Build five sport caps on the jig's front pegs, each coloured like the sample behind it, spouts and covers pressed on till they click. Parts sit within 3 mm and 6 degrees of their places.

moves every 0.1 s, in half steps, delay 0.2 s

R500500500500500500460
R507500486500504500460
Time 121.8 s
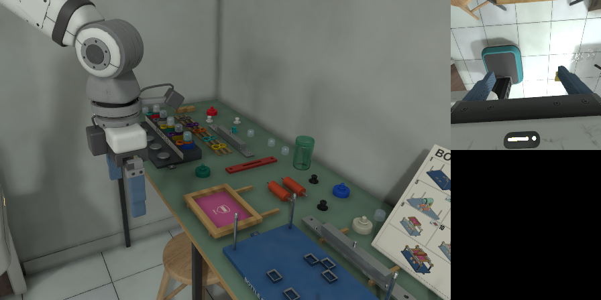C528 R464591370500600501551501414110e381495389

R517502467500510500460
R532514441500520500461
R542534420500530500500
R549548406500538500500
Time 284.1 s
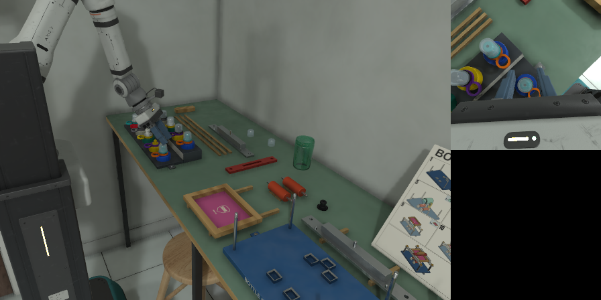C528 R461642530558581490482501402037e402508510

R615488444501500502500
R615494444501500502500
R617496442500500503500
R617498442
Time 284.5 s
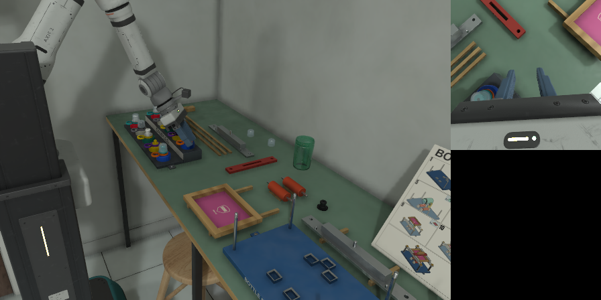C528 R485639518556583491482501402037e413509500

R618502444501500502500
R618504444
R618504444501500502500
R618504444
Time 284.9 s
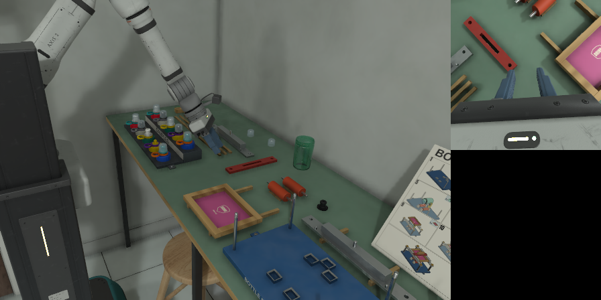C528 R508640505554584491482500402037e425515493

R619506443
R619508443
R619512443498500501500
R619514443
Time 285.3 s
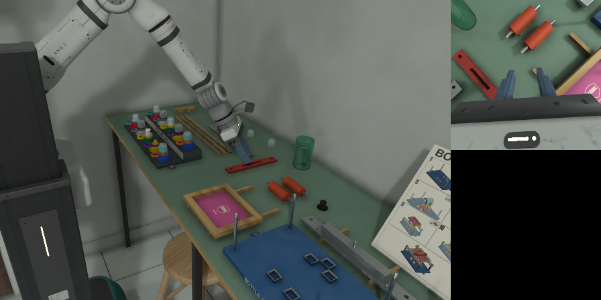C528 R532641493552585491482501402037e437525486

R619518443498500501500
R617520442498500501500
R612526446
R605530450500500503500
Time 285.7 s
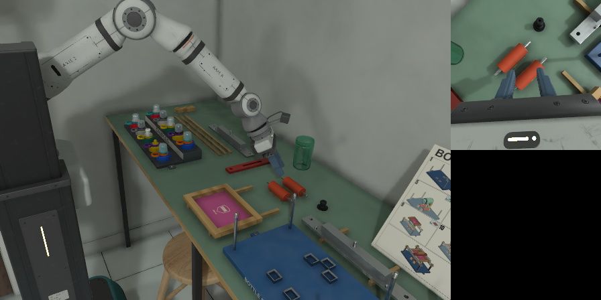C528 R555645481551586491482500402037e450541479

R591534459
R578534465
R554536477
R535532486
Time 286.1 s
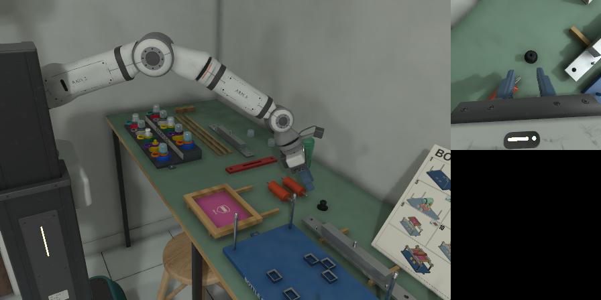C528 R574651472549587492482501402037e460563474

R516520497
R506508500
hold
hold
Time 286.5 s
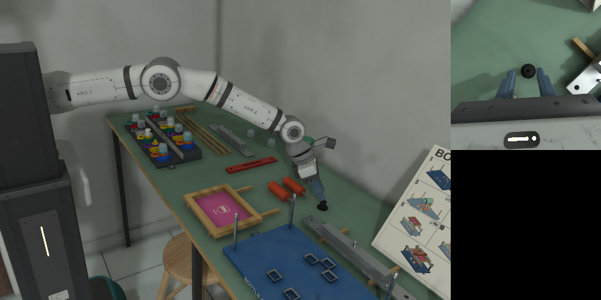C528 R579656470549587491482500402037e462572473

R505512496
R509522492
R512532492
R510530497500500500472
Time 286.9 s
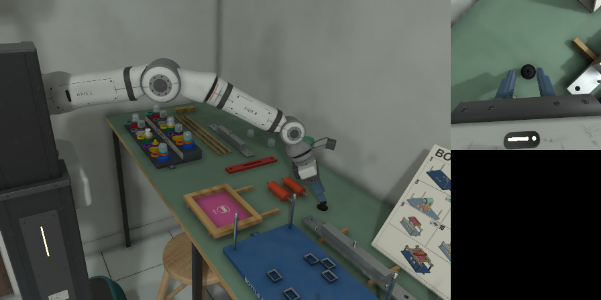C528 R580658469549587491482500402037e463575473

R506522500
R503510500
hold
hold
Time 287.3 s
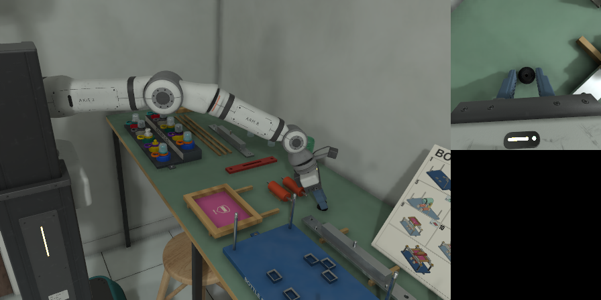C528 R581663468549587491482500402025e464581473

hold
hold
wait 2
R490474503
R478446508
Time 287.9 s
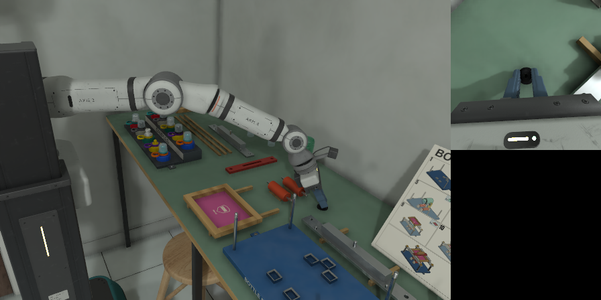C528 R581663468549587491482500402018e464581473

R456422519
R434426530
R416432543
R402442552
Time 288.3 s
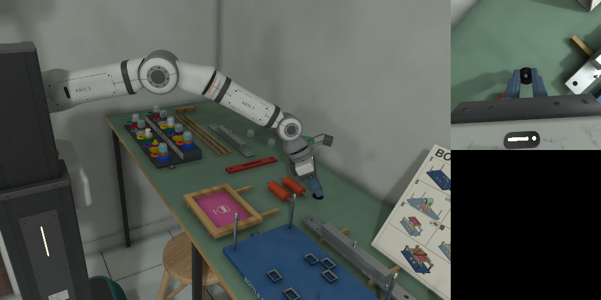C528 R573650472550586491482500402018e459560475

R392452561
R384460565
R381468567
R381474567501500502500
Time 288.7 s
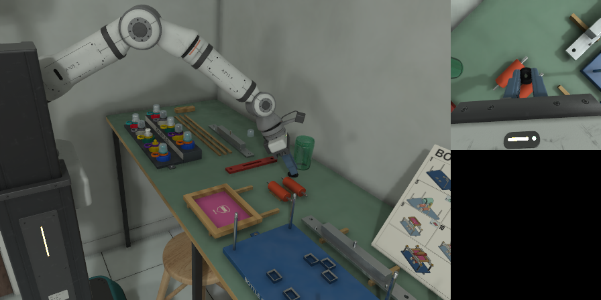C528 R553640483550586491482500402018e447536481

R383478569
R381482570
R380486571500500503500
R381490570
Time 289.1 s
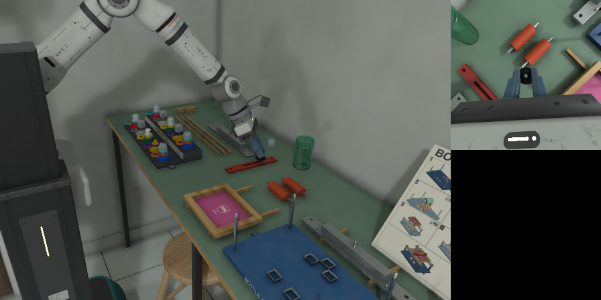C528 R529635497550586491482500402018e433521487

R381494570500500503500
R381498570
R381500570
R381502570501500502500
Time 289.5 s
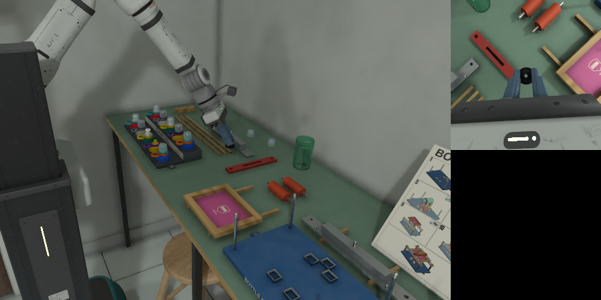C528 R505633512550586491482500402018e419512494

R383504569
R383506569
R384510570498500501500
R384514570
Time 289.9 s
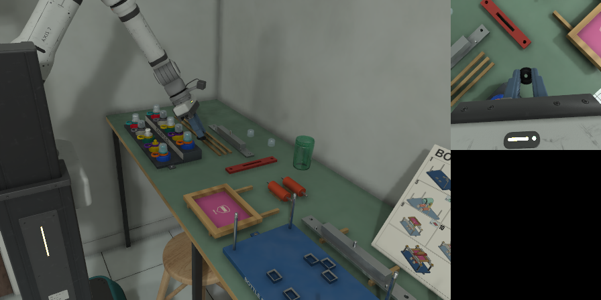C528 R482633526550586491482501402018e407507501

R385518569
R387522568
R391530567
R399540563
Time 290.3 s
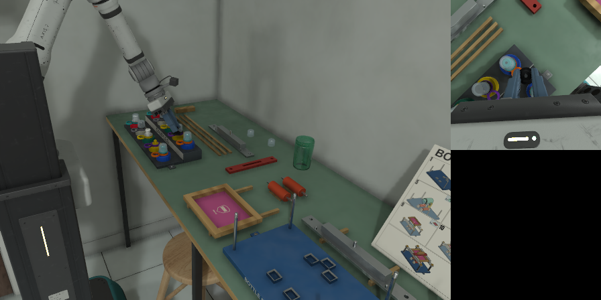C528 R458636541550586491482500402018e397506510

R425546548
R454546529
R481532511
hold
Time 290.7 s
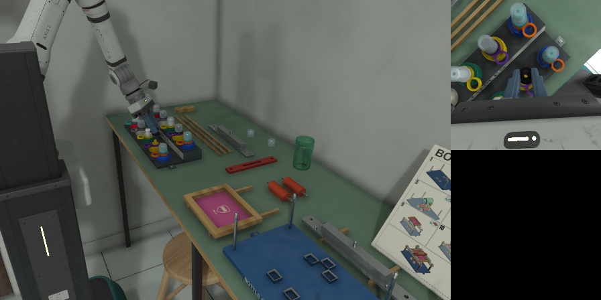C528 R442645551550586491482500402018e393510521

hold
R500498500
hold
hold
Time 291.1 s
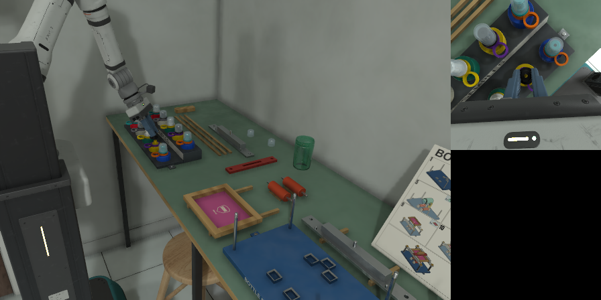C528 R441647552550586491482500402018e393511523

R504508505
R508518506
R507524505
R501522502
R498518501
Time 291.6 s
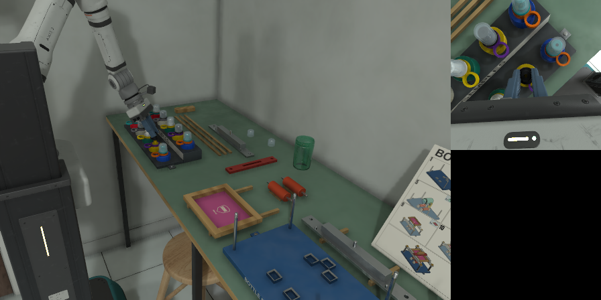C528 R442649552550586491482500402018e394513525

R500522500
R501524502500500503500
R499526498
R499528498
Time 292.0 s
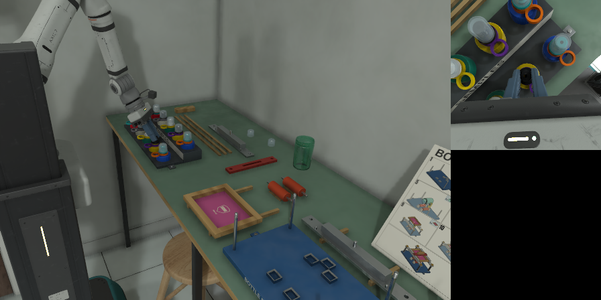C528 R442652553550586491482501402018e396515528

hold
hold
R502514499
R502504499498500504513
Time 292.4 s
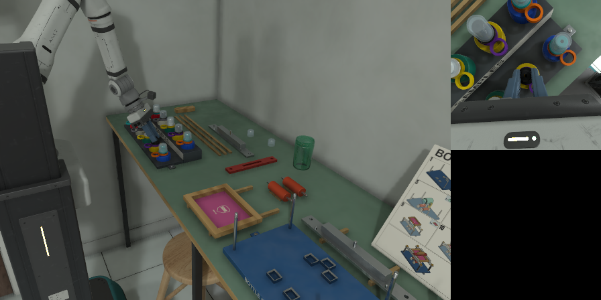C528 R442653553551586492482501402018e396516528

R502502499
hold
hold
R500494500
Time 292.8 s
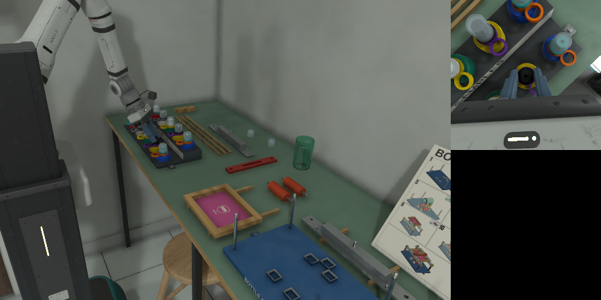C528 R442653553550586491482500402031e396516527

R501472502500498500500
R511446504502496499513
R542428509502492499500
R578426517500486500500
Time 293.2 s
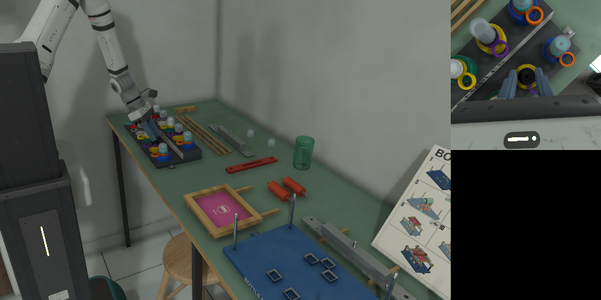C528 R443648553550586492484500401040e394512524

R609440523500482500500
R621458525500480500500
R627476526500480500500
R628484527502478499500
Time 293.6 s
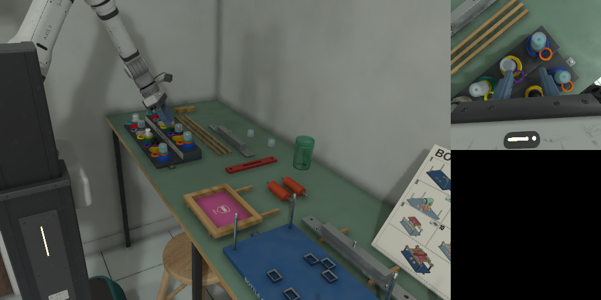C528 R462635556550587497495500400044e399509515

R630492529500476497500
R630496529500476497500
R631504527500476497500
R631508527502474499500
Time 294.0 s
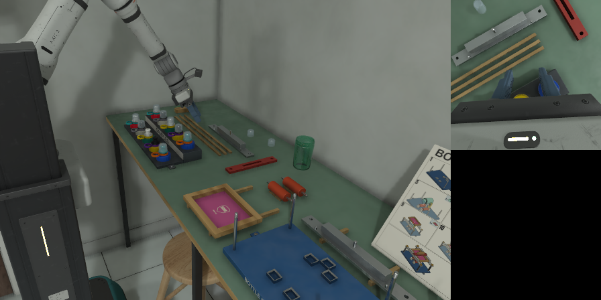C528 R488633561549587505510500401044e411515515

R630512526499474498500
R631518527499476498500
R628526527500478497500
R626532527500478497500
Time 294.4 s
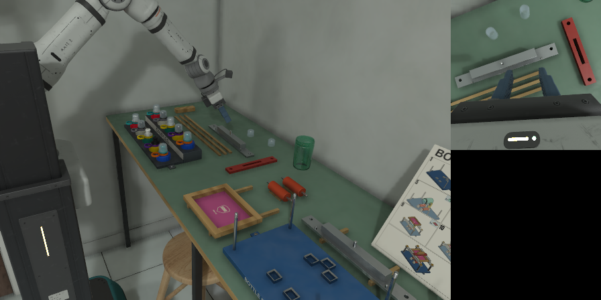C528 R515635566548587513527500404044e426527516

R620538526499480498500
R611546526500482500500
R597554525500484500500
R581558520502486499500
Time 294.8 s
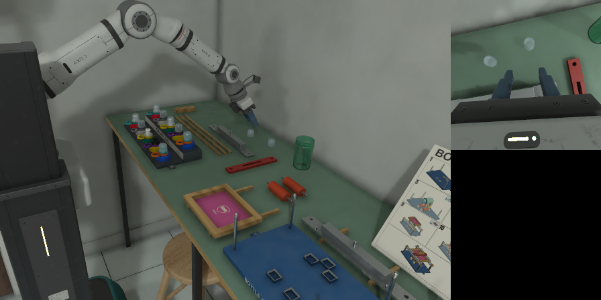C528 R539643571545587520541500409044e441548517

R555556519502490499500
R533550514500492500500
R515530508499496498500
hold
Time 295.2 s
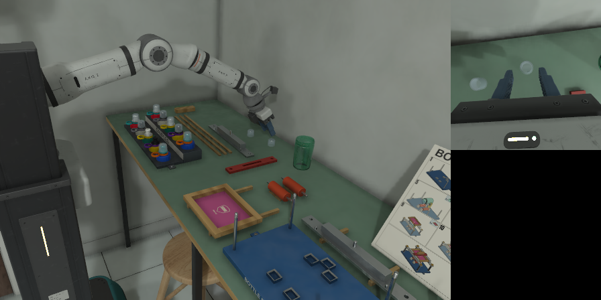C528 R552653574543587524548501412044e450569518

hold
hold
R504516505
R508528506
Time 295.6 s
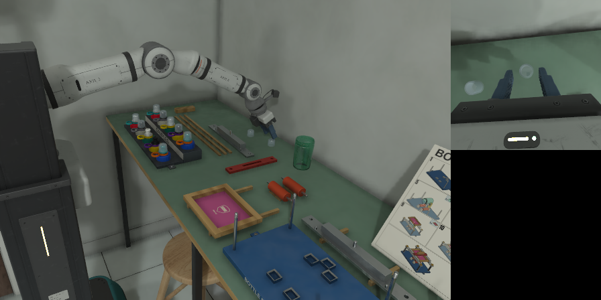C528 R552655574544587524548500412044e450571519

R509538508
R508534506500500500476
R504526502
R503512500
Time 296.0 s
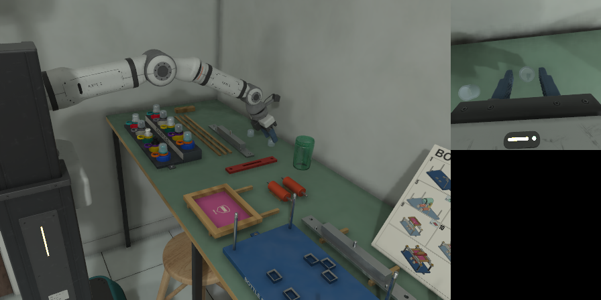C528 R554661576544587524548500412042e451579519

R503502500
hold
hold
hold
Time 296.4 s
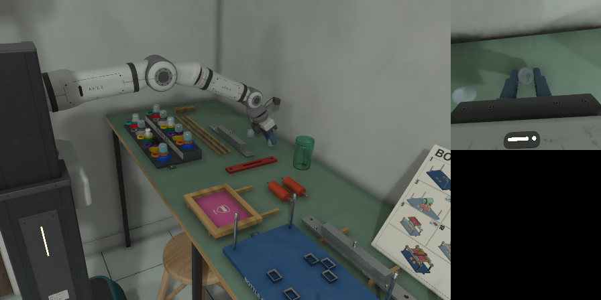C528 R554662576544587524548500412026e451581520

R500500500500500500494
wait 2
R489474496
R478448493500502500500
R457426487500504500500
R436432481500506500500
R417436479500506500500
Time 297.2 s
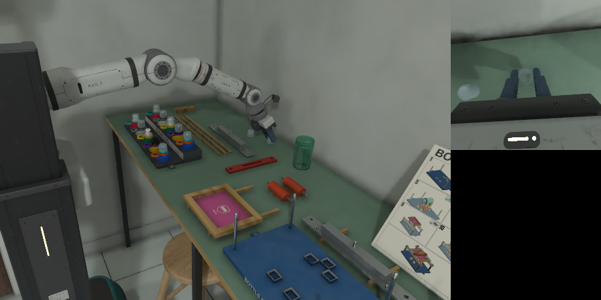C528 R552656575544586524547500412025e449567519

R401440477500506503500
R389446474500508503500
R380454474500510503500
R372460473498510501500
